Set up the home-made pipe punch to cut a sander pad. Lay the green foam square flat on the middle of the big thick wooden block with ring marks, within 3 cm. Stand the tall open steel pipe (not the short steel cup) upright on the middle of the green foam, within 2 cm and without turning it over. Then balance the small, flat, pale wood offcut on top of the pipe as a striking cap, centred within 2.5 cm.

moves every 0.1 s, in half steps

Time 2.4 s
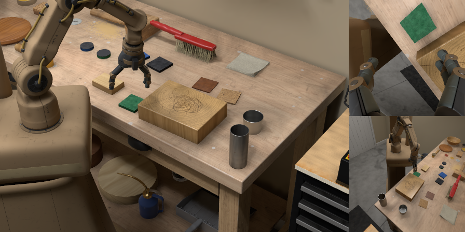C538 R455747607484598508592512536092t500447622i510553623m490553623e425660580

R507544534527436503500
R507548537528438502500
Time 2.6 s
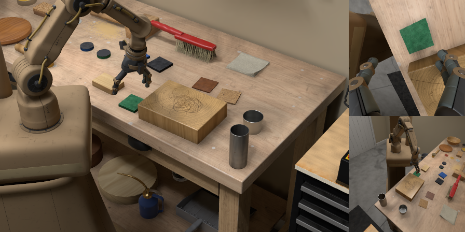C538 R455753611480597513580509559092t500447622i510553623m490553623e429664582

R505552538527444501500
R504550531524458498500
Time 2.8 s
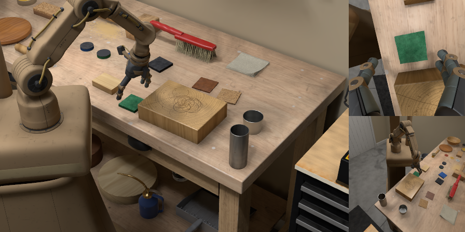C538 R456759615476595518567503574092t500447622i510553623m490553623e434668585

R502544524518474498500
R502532516511488500500
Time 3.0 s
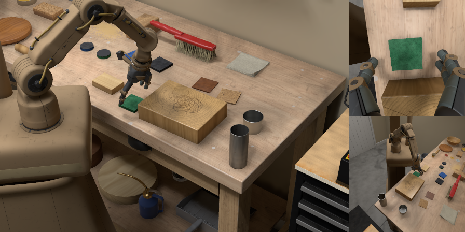C538 R456763618475594521561498579092t500447622i510553623m490553623e436672586

R500522506507496501500
R500512500
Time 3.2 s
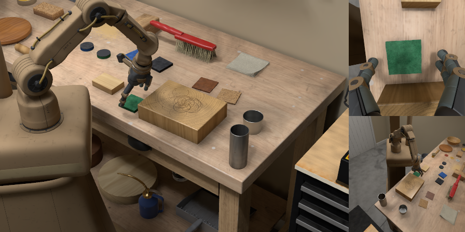C538 R456765619474594523560497580092t500447622i510553623m490553623e438674587

hold
hold
hold
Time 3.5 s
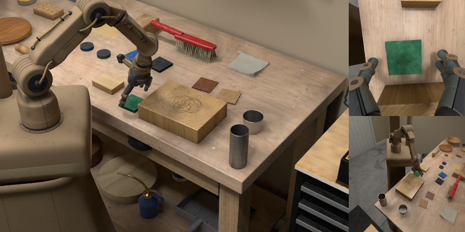C538 R456765619474594523560497580092t500447622i510553623m490553623e438674587

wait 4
R501500496t500504500i500496500m500496500
R498504496t500505501i500497501m500497501
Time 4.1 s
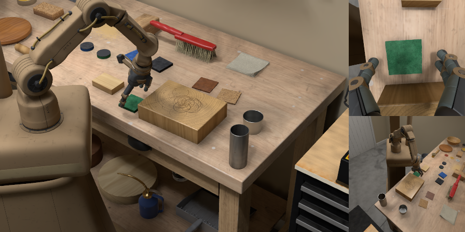C538 R456766618475594523560497580088t500449622i510551623m490551623e438674587

R498508496t500514502i500490502m500490502
R498510496t500502500i500499500m500499500
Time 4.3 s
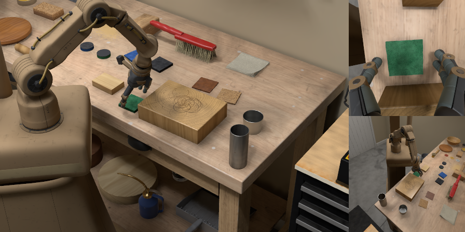C538 R456767618474594523560497580078t500455623i510547624m490547624e438674587

R497510494t500507501i500493501m500493501
R496510496t500495499i500501499m500501499
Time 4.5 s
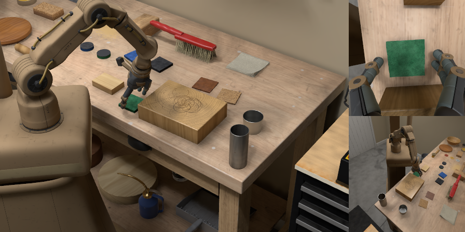C538 R455768618474594523560497580075t500456623i510546624m490546624e438675587

R497510497t500503500i500496500m500496500
R500510500t500513499i500489500m500489500
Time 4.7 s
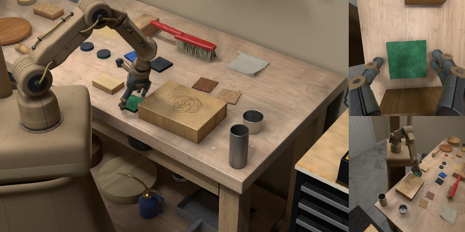C538 R455769618474594523560497580074t500456623i510544624m490544624e439675587

R500510500t500497499i500502499m500502499
R499510499
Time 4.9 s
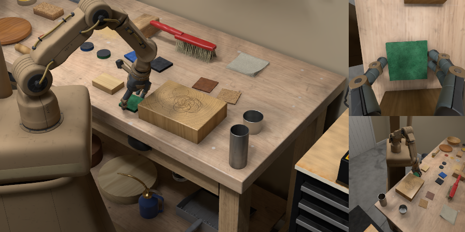C538 R455770618474594523560497580070t500458623i510542624m490542624e439676587

R500512497t500489499m500508499
R501512499t500495500
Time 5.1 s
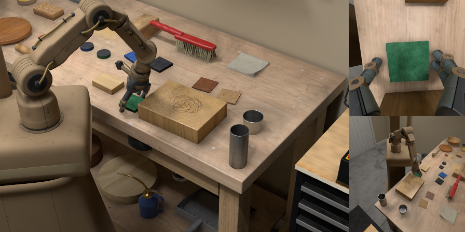C538 R454771618475594524560496580080t500452622i510546623m490545623e439677588

R501498499t500499500i500502500
hold
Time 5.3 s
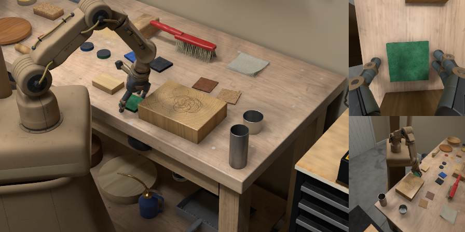C538 R455770618475594523560496580082t500451622i510547623m490547623e439677588

hold
hold
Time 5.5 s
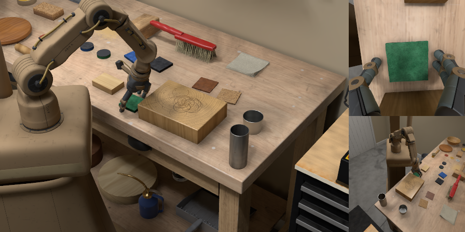C538 R455771618474594523560497580082t500452622i510548623m490548623e439677588

hold
R501500499
Rt500505500i500496500m500496500
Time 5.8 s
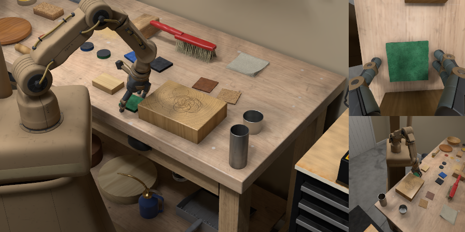C538 R455771618474594523560497580082t500452622i510548623m490548623e439677588

Rt500511500i500491500m500490500
Rt500511500i500488500m500488500
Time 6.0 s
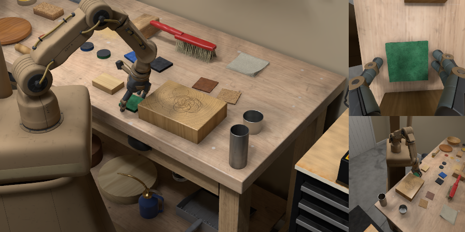C538 R455771618474594523560497580074t500456622i510544623m490545623e439677588

Rt500501500i500499500m500499500
Rt500503500i500498500m500497500
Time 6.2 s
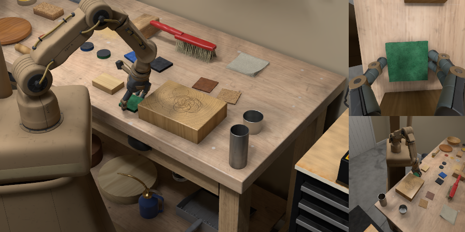C538 R455771618475594523560497580064t500461622i510539623m490540623e439677588

Rt500508499i500495500m500494500
Rt500511499i500492500m500491500
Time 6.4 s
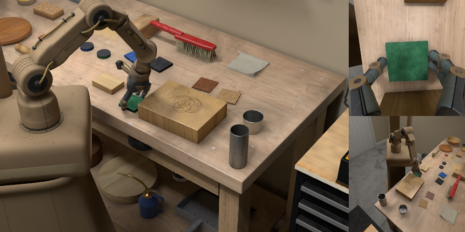C538 R455771618475594523560497580063t500462622i510539623m490540623e439677588

Rt500510499i500491500m500490500
Rt500512499i500490499m500487499
Rm500487499
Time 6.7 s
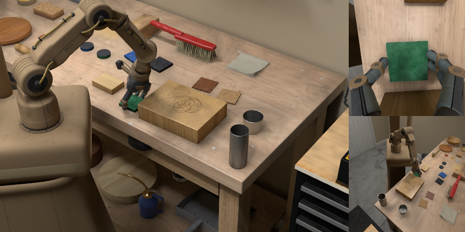C538 R455771618475594523560497580058t500465622i510535623m490538623e439677588

Rt500512499m500487499
R500498497t500509499i500495500m500491500
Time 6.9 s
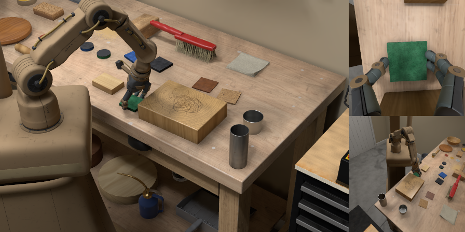C538 R455770618475594523560496580056t500465622i510534623m490537623e439677588

R500490497499500499500t500506499i500497500m500493499
R501476499499504499500t500503500i500500501m500495500
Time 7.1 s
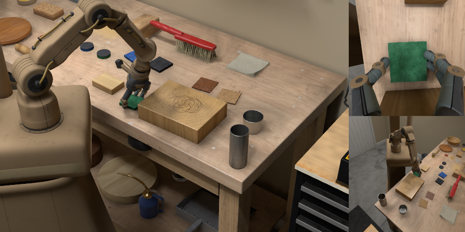C538 R455769618475594523561497579054t500466622i510532623m490537623e439676587

R503454497499512499500t500501500i500502500m500496500
R507440493499528499500t500501500
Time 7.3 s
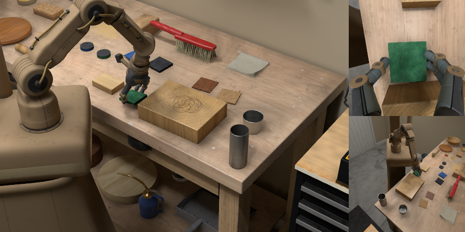C538 R455763618478594524566496575055t500465622i510533623m490537623e436672586

R518436490499554499500t500500499m500497500
R529440484496572499500
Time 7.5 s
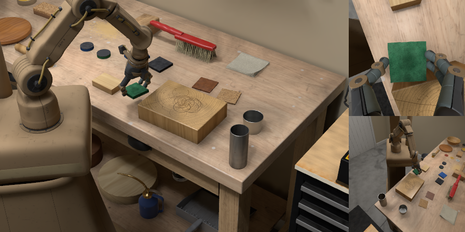C538 R458756617485595528582496557057t500465622i510534623m490537623e433667583

R539452479496580499500t500500501i500501500m500498500
R545468476497584500500
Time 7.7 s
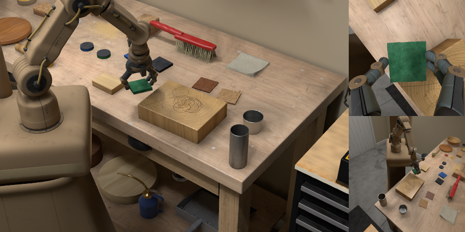C538 R462751614494595530596497529058t500464622i510534623m490537623e430663580

R549480475499584499500t500501500
R550488476500582497500t500504499i500499500m500496500
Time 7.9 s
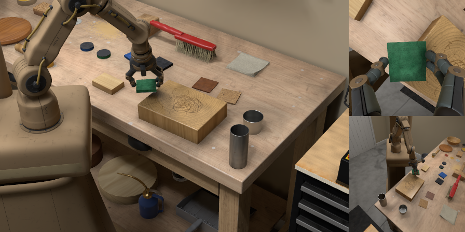C538 R468749612504595530600496497058t500464622i510534623m490537623e428661578

R550494476501580499500t500508499i500496500m500494500
R550500476501576499500t500507500
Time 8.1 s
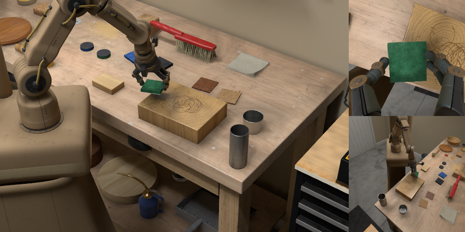C538 R474749609513595528594496467055t500465622i510533623m490537623e428661577

R550502476504574498500t500505500
R552504475506572497500t500502500i500499500m500495500
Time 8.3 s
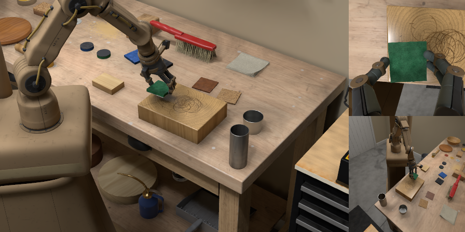C538 R479749606521595525581497442055t500466622i510532623m490537623e429661577

R553506473507570498500i500501500
R554508474506564500500t500501500m500496500
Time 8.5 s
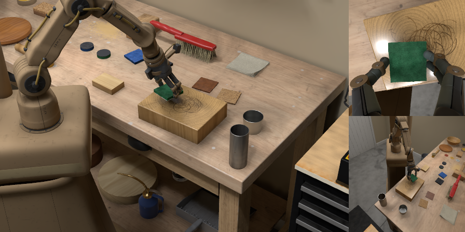C538 R485750604527594521564499423055t500465622i510532623m490537623e431663577

R552512475503552497500t500501500
R543516478500536494500t500501500i500501500m500497500
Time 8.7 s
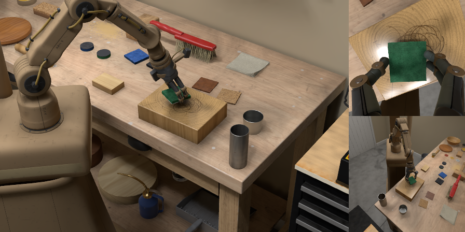C538 R491751601531594517549499413056t500465622i510533623m490537623e433665577

R527518487497520497500t500501500i500501500
R514518494496508499500
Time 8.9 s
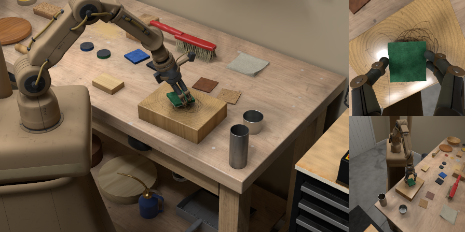C538 R493753600532594513544498410056t500464622i510533623m490537623e435667578

R506512497i500501500
R503506497t500501500
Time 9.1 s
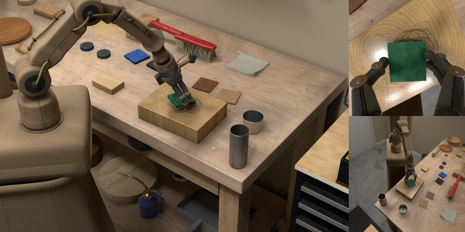C538 R494754600533594513543497410057t500464623i510533623m490537623e436668578

hold
R500500497500502500500t500502500
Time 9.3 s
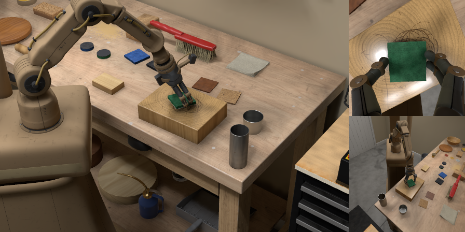C538 R494754600533594513543497410057t500464623i510533623m490537623e436668578

Rt500503499m500496499
R500500500i500499500
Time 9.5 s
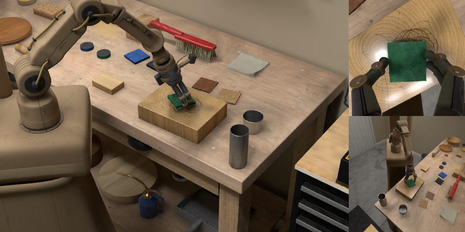C538 R494754600533594512543497410057t500464622i510533623m490537623e436668578

Rm500496500
Rt500502500
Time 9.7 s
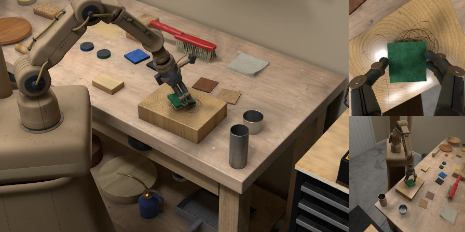C538 R494754600533594512543497410056t500464622i510533623m490537623e436668578

R503502497i500501500m500497500
R503506497
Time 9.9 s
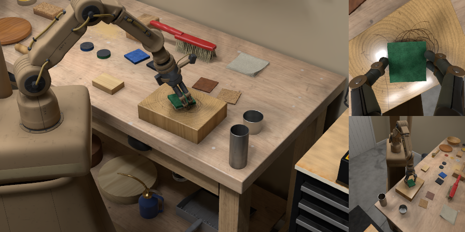C538 R494755600533594512543497410057t500464622i510533623m490537623e436668578

R503508500t500502500
R503508500t500501500
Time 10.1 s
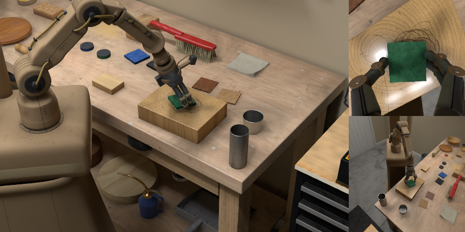C538 R494756600533594512543497410057t500464622i510534623m490537623e437669579

R503510500
R501510499
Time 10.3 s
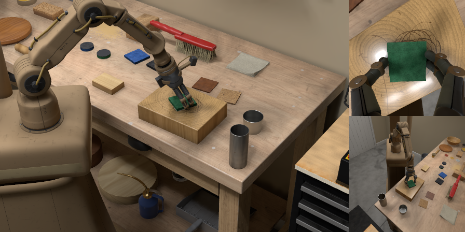C538 R494757600533594512543497410057t500464622i510534623m490537623e437669579

R501510499t500503500
R501500499t500504500i500499500
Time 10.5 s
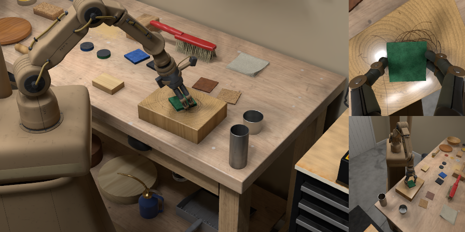C538 R494757600533594512543496410058t500463622i510534623m490537623e438670579

hold
Rm500496500
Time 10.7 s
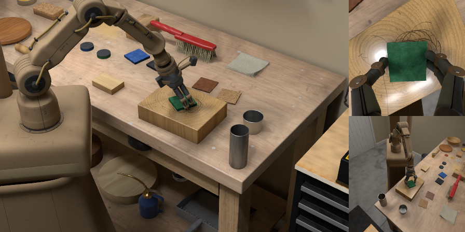C538 R494757600533594512543496410057t500464622i510534623m490537623e437669579

R500500497
hold
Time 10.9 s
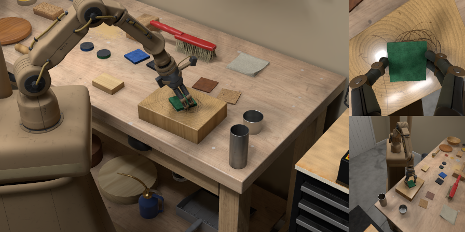C538 R494757600533594512543497410057t500464622i510534623m490537623e437669579

hold
Rt500502500m500497500
